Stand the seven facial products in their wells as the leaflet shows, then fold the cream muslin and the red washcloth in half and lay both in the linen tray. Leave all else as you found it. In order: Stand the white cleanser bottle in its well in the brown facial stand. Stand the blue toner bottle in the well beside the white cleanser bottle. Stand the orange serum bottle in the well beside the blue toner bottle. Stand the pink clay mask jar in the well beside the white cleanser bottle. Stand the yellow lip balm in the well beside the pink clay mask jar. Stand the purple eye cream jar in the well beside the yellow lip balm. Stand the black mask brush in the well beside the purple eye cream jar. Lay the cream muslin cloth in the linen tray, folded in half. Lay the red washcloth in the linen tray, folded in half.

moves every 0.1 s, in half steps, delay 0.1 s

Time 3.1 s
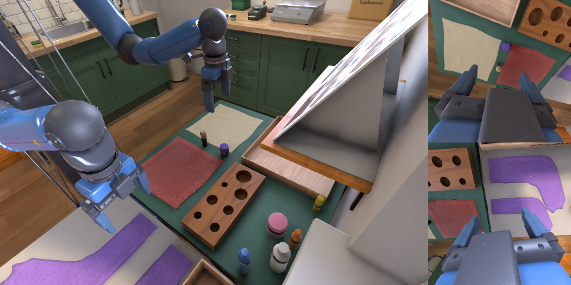C542 R445604314500600500450500413094e373561345 L495596404500600500450500413094e426561437

hold
R494496500499498498500 L498498501498502499500
R482490497498494492500 L494496502494506495500
R464484492496490487500 L489492505491510490500
R449476488494486481500 L482484509485514486500
R438468487493484477500 L476480511482516482500
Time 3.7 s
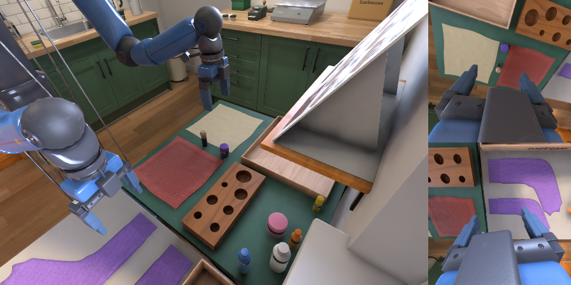C542 R440601312507600498455502411094e367564346 L494595405505600494445498416094e423563439

R431466487494482473500 L474478512482518480500
R429468485494480473500 L473478514480520481500
R431468485492480473500 L472478512480522481500
R431466485492480473500 L472478512479520479500
R431466487493480475500 L470476511479520479500
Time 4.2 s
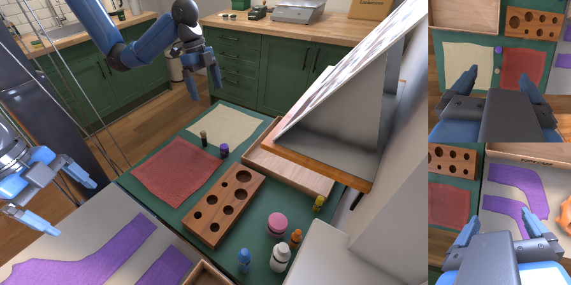C542 R420592309534594495473505404094e345573352 L487589408521594473430495429094e409570447

R431466487493480475500 L464474511480520481500
R430464487492480473500 L460472512480520481500
R431466487492482473500 L459472510482520480500
R436468488493482475500 L459472510482518482500
R451474489494486481500 L467478508486514487500
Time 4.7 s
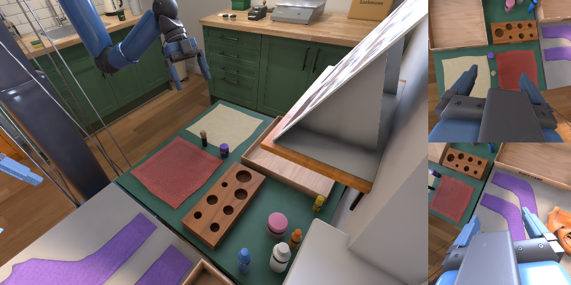C542 R401582305557582497493502400094e329575362 L476582411530582452417498445094e393575455

R467484493497490488500 L480488504491510490500
R482492497498494494500 L492494500494506493500
hold
hold
hold
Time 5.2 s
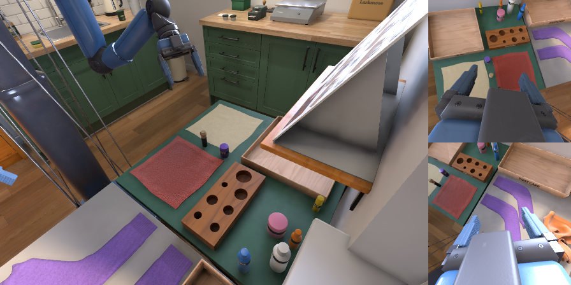C542 R395579304564577500500500400094e327576365 L472579412532576444413500450094e385575457

hold
B501503499
B505509498
B511519495
R505500503500500500500 B517528493
R510500505 B522537491
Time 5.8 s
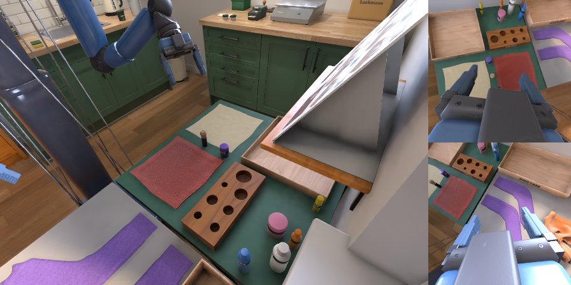C542 R396579305565576499499500400094e330576367 L475578413532576444413501451094e390575459

B526543490
B529548488
B531552486
B532555485
B533556486
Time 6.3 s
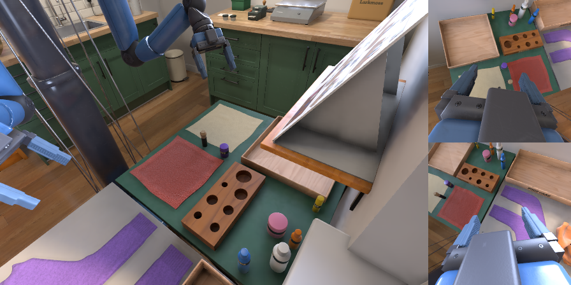C542 R418579317564577496495500400094e353576382 L501579421529576443411500455094e417575470

B533555486
B531553487
B529549487
B526544489
B523538490
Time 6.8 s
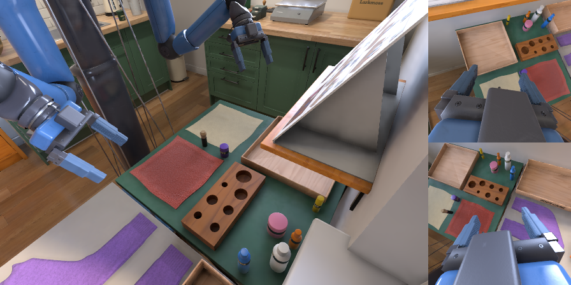C542 R444579330564577493489500401094e382576397 L532579430526576441409500460094e450575483

B518531492
B513523494
B508514497
hold
hold
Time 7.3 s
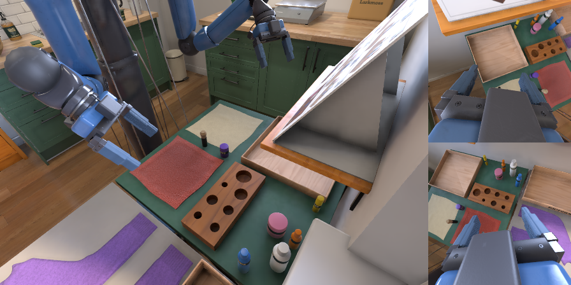C542 R457579336563577491487500401094e397576405 L548579433524576440407500462094e467575488

hold
hold
hold
hold
hold
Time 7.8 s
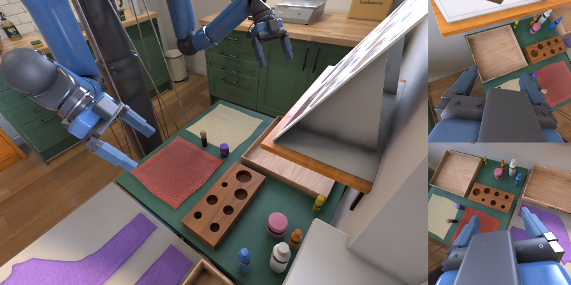C542 R455579335564576491487500401094e397576405 L546579432525576441407501462094e467575488

hold
hold
hold
hold
R500508500e500510500 L500508500e500510500
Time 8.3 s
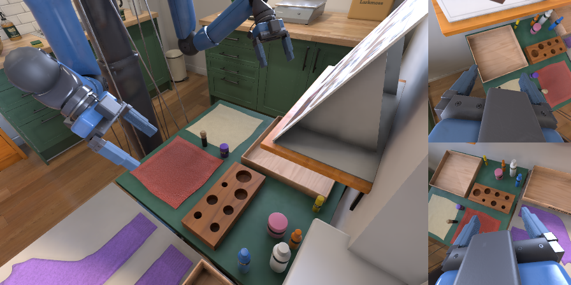C542 R456579335564577491487500401094e397576405 L547579433525576440407500462094e467575488

R503522501e500524500 L503524501e500524500
R503536501e500536500 L501538502e500536500
R500548500e500540504 L500546500e496540502
R497550499e498540505 L499548498e495540502
R498542501e499540503 L499542498e498540501
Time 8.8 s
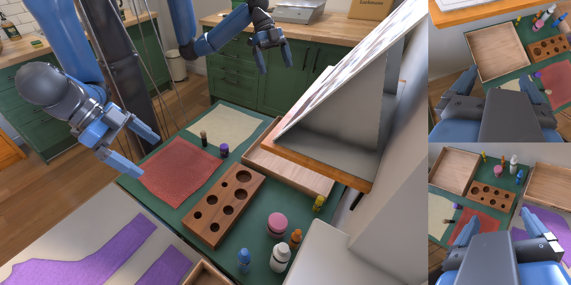C542 R456587335564577491487500401094e397582406 L547587433525576440407500462094e467582489

R500540500e500540500 L498540501e500540500
R500538500e500540500 L501538502e500540500
R500538500e500540500 L501540502e500540500
R500540500e500540500 L500540500e500540500
R500538500e500540500 L500538500e500540500
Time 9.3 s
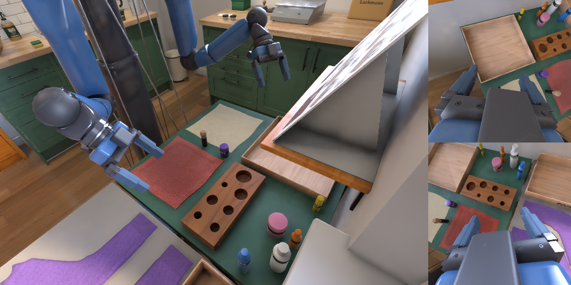C542 R456599335564577491487500401094e396594406 L547599433525576440407500462094e466594489

R500536500e501540497 L500536500e502540499
R500528500e501540493 L500528500e505540498
R500514500e501526493 L500514500e505526498
R500502500 L500502500
hold
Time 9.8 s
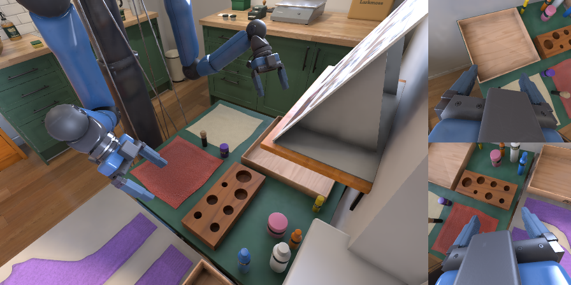C542 R456607335564577491486500401094e397604405 L547607433525576440408500462094e467604488

hold
hold
R517502495
R537504486500500500490
R561508475501504502500
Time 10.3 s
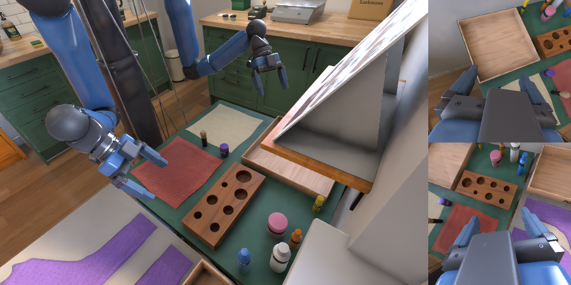C542 R458607335564577491486500401094e397604404 L547607433525576440407500462094e467603488

R580512464502508504477
R591516459502516505500
R593516454501524508483
R594516452501524508500
R594516452501520508500
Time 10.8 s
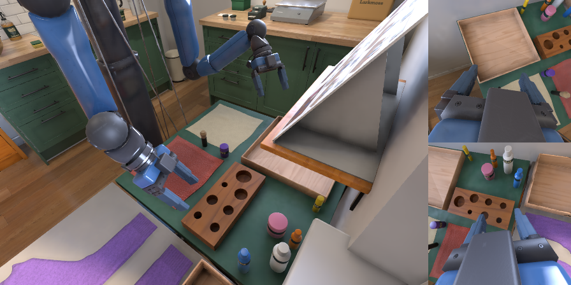C542 R479611325559580486475501403063e406602392 L547607433525576441408500462094e467603488

R594516452502516505500
R594516450502514504500
R594518452500512504500
R593518452500512504497
R589516454501510502500
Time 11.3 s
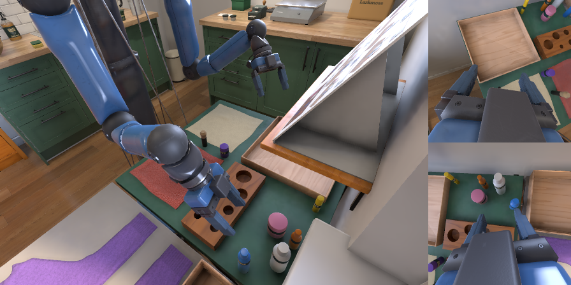C542 R506616311551583479461500408063e424595377 L547607433525576441408500462094e467603488

R582514459501508502500
R562512468501508502500
R539508479501506502500
R517504490
hold
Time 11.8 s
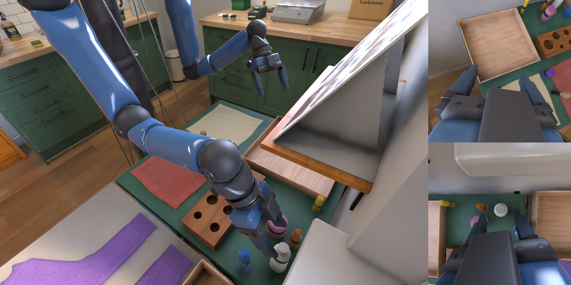C542 R525620302547585476454500411060e439585368 L547607433525576440408500462094e467603488

hold
hold
hold
R503514497
R507528495
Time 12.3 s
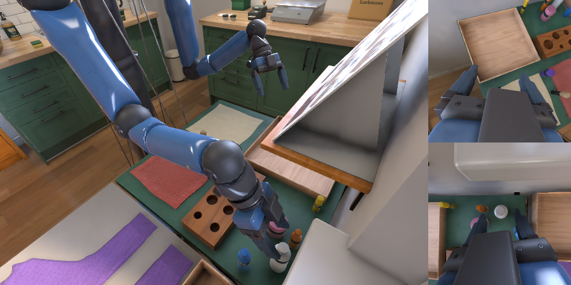C542 R526620301547585476454500411060e439584367 L547607433525576440407500462094e467603488

R508538494
R510544493
R511544495
R511540495500500500470
R509534496
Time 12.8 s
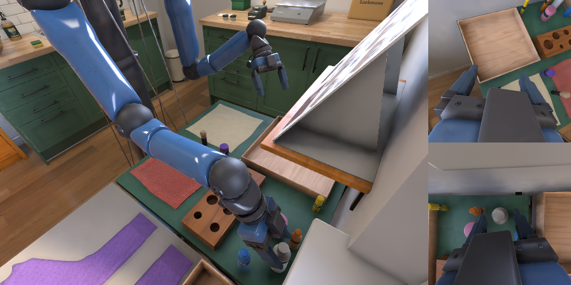C542 R528631300547585476454500411060e440583366 L547607433525576440407500462094e467603488

R505528498
R502514499
hold
hold
hold
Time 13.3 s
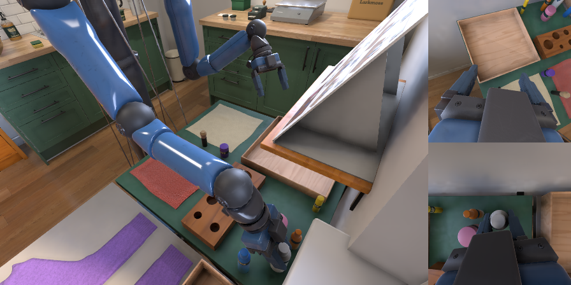C542 R530636299547585476454500411037e442581365 L547607433525576440407500462094e467603488

hold
R500502500500500500500
R498500501
R494490507
R486480517
R472468536
R460462553
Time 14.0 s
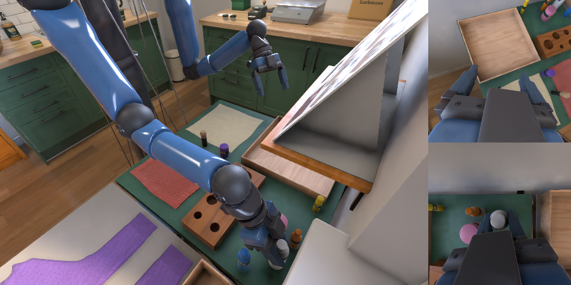C542 R528635301547585476454500411037e440584367 L547607433525577441407500462094e467603488

R452458565
R452460574
R460468577500500500500
R469478577
R479488586
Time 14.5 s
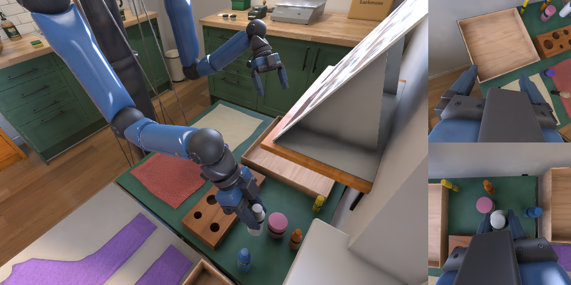C542 R516624319547585475454500411037e428595381 L547607433525576440407500462094e467603488

R484496592
R487504589
R488508577
R491512554
R495512533
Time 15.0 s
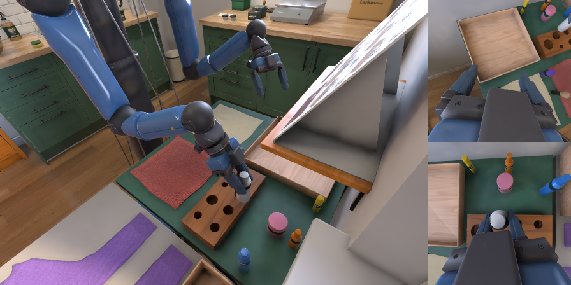C542 R511624342547585475454500411037e418600393 L547607433525576440407500462094e467603488

R498508516
hold
hold
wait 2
R500500500
R499506498
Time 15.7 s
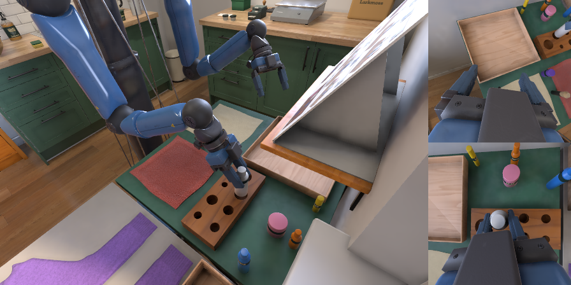C542 R511626347547585476454500411037e416601395 L547607433525576440407500462094e467603488

R499510498
R498510501
R498510501
R500510500
R500510500
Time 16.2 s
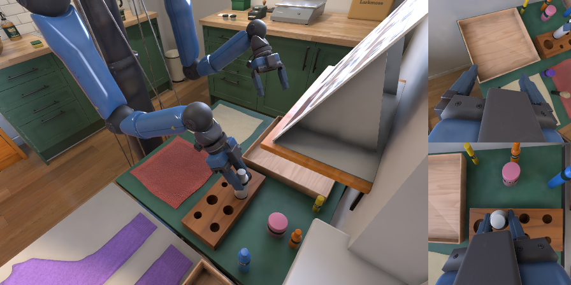C542 R511628346547585476454500411037e415601395 L547607433525576440407500462094e467603488

R500510500
R498510501
R498510501
R500510500
R500508500
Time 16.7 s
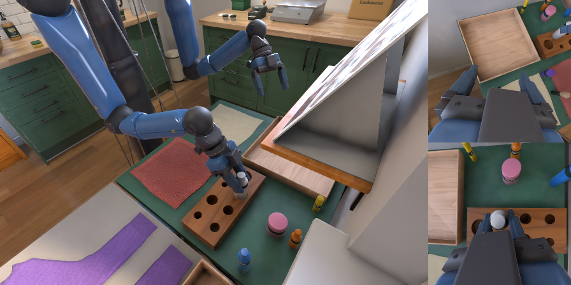C542 R511632346547585476454500411037e414602396 L547607433525576440407500462094e467603488

R500508500
R500510500
R500510500500500500513
R500506500
hold
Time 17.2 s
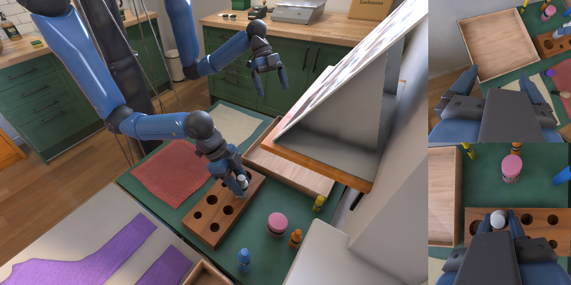C542 R511634346547585476454500411037e414602396 L547607433525576440407500462094e467603488

hold
hold
hold
R495484504
R492466506
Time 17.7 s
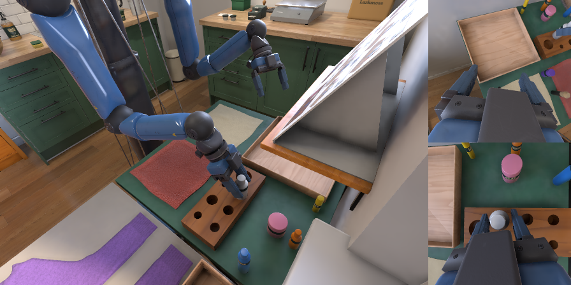C542 R511634346547585476454500411050e414602396 L547607433525576440407500462094e467603488

R487450506
R484440507
R485446505
R486458498501502502500
R482466479502504504500
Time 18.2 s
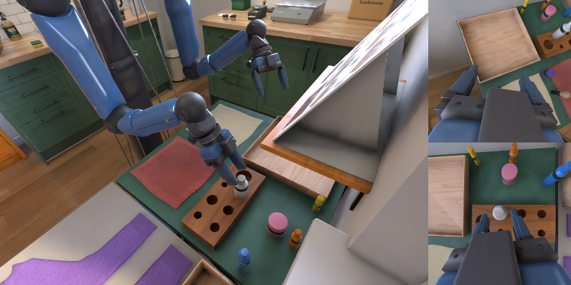C542 R507621348547585476454500411050e414602396 L547607433525576440407500462094e467603488

R481472462502504504500
R482480445504506505500
R485490428505508507500
R494500413504510509500
R502508405504510509500
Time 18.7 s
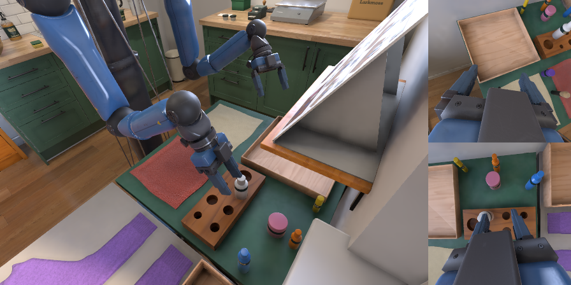C542 R502615333541588476449501414050e419600390 L547607433525576440407500462094e467603488

R509514402506510508500
R512518403505510507500
R512518409503508507500
R509516417502508505500
R504512439502506504500
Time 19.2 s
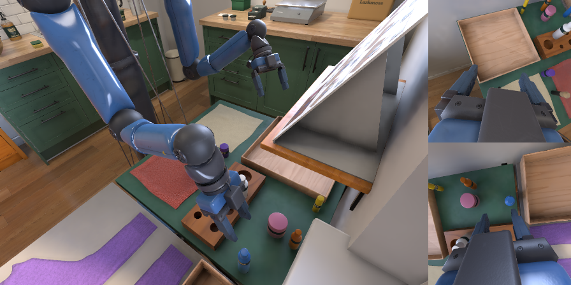C542 R505620307532592477441501419050e430592374 L547607433525576440408500462094e467603488

R501510462502504504500
R501506482
R500500496
hold
hold
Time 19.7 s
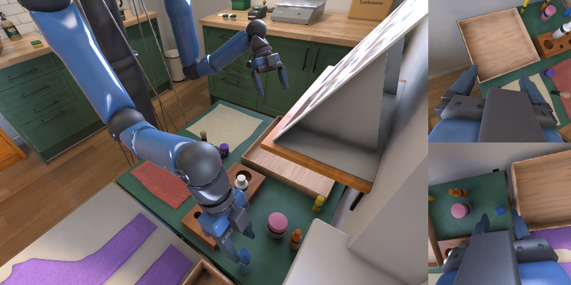C542 R505622299530593477439500421050e433587368 L547607433525576440407500462094e467603488

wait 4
R501498502
hold
hold
R500500500
hold
R502506499
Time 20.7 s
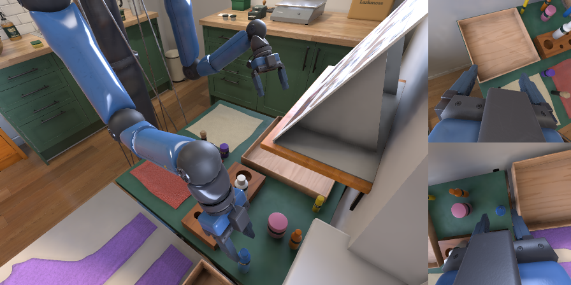C542 R506622300530593477439500421050e433587368 L547607433525576440407500462094e467603488

R502518499
R504532498
R507544495
R507548495
R507544495
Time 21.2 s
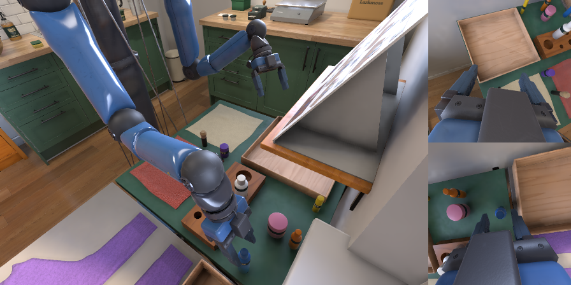C542 R507629299530593477439500421050e433588368 L547607433525576440407500462094e467603488

R505538496500500500471
R505530496
R504518498
R500506500
hold
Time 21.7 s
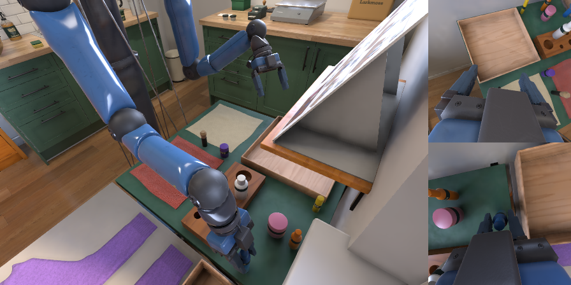C542 R508638298530593478439500421029e434587367 L547607433525576440407500462094e467603488

hold
R500500500
R500500500500500500493
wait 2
R497488508
R494476520500496500500
R491462539500494500500
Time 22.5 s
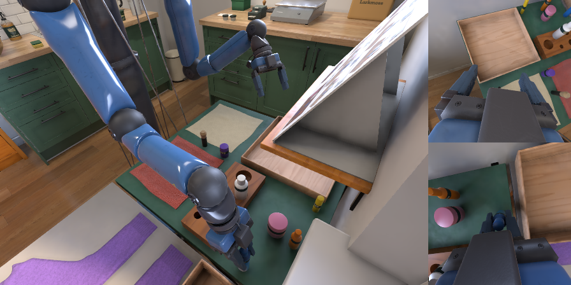C542 R508637299530593478440500420028e434588368 L547607433525576440407500462094e467603488

R489452555500492500500
R490454566500488500500
R493460573500486500500
R493474573500488500500
R490488570501490502500
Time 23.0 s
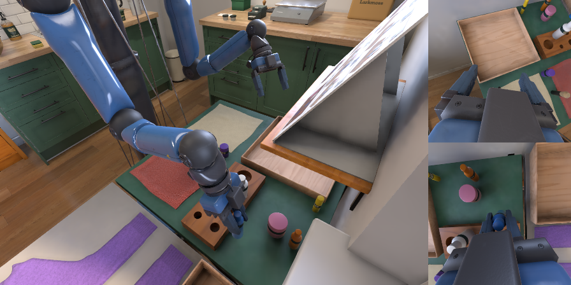C542 R505625316532592480448500415028e429593376 L547607433525576440407500462094e467603488

R484502568501490502500
R481510565500492500500
R481512552
R487510534502498499500
R494506516
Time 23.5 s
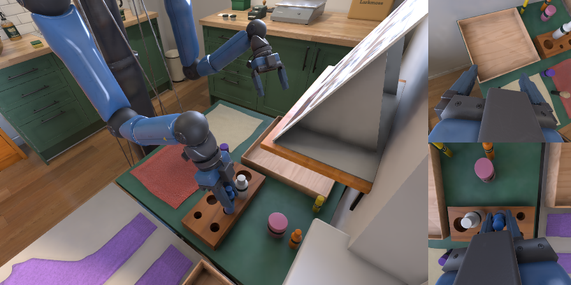C542 R501627333533593482453500412028e421599387 L547607433525576440407500462094e467603488

hold
hold
hold
hold
hold
R500504500
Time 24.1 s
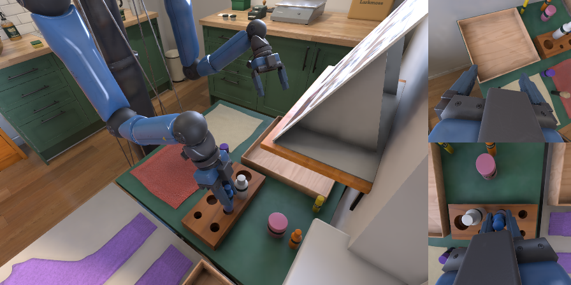C542 R500627334533593483454500411028e420599388 L547607433525576440407500462094e467603488

R499508498
R499510498
R499510498
R498510501
R498510501
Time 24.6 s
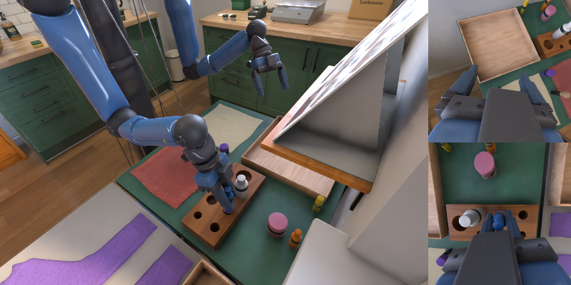C542 R500630333533593483454500411028e419599388 L547607433525576440407500462094e467603488

R500510500
R500510500
R500512500
R500510500
R500510500
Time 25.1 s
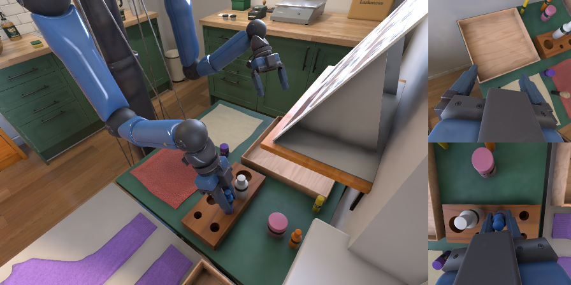C542 R500633333533593483454500411028e418600389 L547607433525576440407500462094e467603488

R500510500
R498510501
R498510501
R500510500500500500512
hold
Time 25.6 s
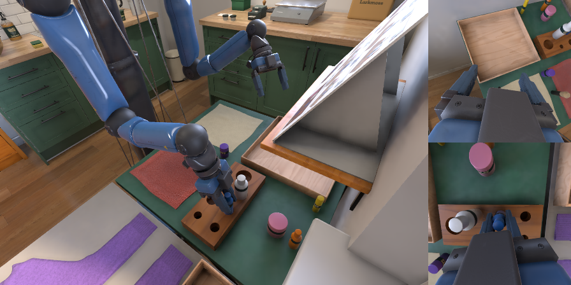C542 R500636333533593483454500411028e418600389 L547607433525576440407500462094e467603488

hold
hold
hold
hold
R497482503
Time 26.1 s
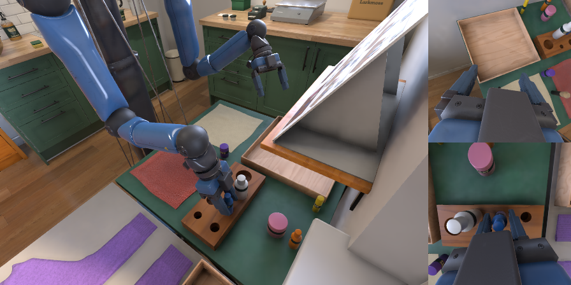C542 R500637333533593483454500411040e418600389 L547607433525576440407500462094e467603488

R493462505
R491446504
R489438505
R497446503
R506460499
